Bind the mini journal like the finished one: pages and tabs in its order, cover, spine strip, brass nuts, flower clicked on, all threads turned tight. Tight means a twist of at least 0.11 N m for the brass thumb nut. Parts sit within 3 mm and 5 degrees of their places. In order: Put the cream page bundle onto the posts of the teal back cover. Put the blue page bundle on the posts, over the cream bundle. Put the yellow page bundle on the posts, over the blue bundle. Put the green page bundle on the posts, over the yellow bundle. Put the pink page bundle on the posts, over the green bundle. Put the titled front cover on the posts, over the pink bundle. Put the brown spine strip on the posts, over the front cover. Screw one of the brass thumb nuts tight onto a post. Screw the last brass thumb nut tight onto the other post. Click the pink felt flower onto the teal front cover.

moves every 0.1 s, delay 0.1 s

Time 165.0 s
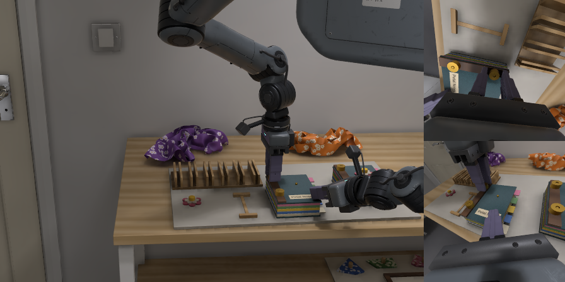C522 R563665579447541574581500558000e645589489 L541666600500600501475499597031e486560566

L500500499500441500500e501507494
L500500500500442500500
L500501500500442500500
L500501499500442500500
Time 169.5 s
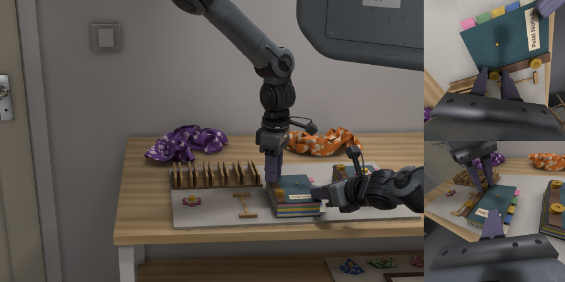C522 R563665579447541574581500558000e645589489 L541666600500600500465500406031e492545578

L499500499500442500500
L500500500500442500500
L500500500500442500500
L500500500500442500500
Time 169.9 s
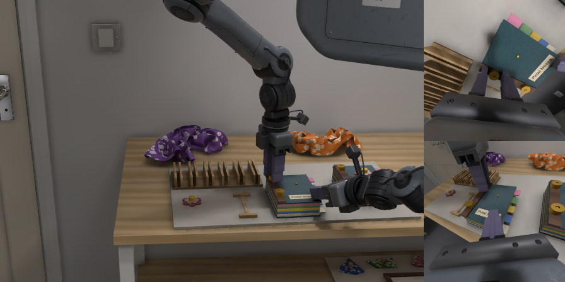C522 R563665579447541574581501558000e645589489 L541666600500600500549500413031e490548576

L499500500500442500500
L499500499500441500500e497505495
L500500499500442500500
L500500500500442500500
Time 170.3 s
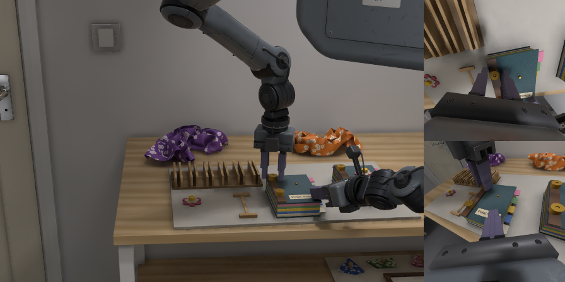C522 R563665579447541574581500558000e645589489 L541666600500600500599500483031e488551573

L500501499500441500500
L500501499500442500500
L500500499500442500500
L500500500500442500500
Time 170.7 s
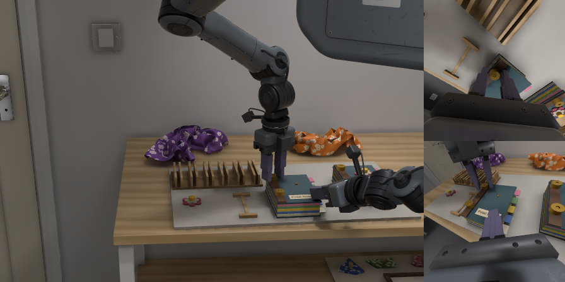C522 R563665579447541574581501558000e644589489 L541666600500600500575499566031e487555570

L501500500500441500500
L500501499500441500500e500507496
L501501499500442500500
L500500499500442500500
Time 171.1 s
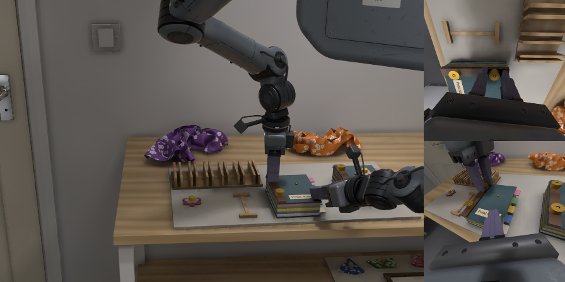C522 R563665579447541574581501558000e645589489 L541666600500600501496499600031e486558567

L500500499499442500500
L500500499499442500500
L500500500500442500500
L500501499500442500500
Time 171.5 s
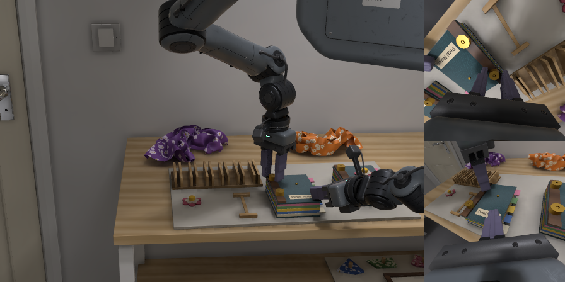C522 R563665579447541574581500558000e645589489 L541666600500600500420500560031e486562564

L500501499500441500500
L500500499500445500469
L501500499500466500500
L500500500
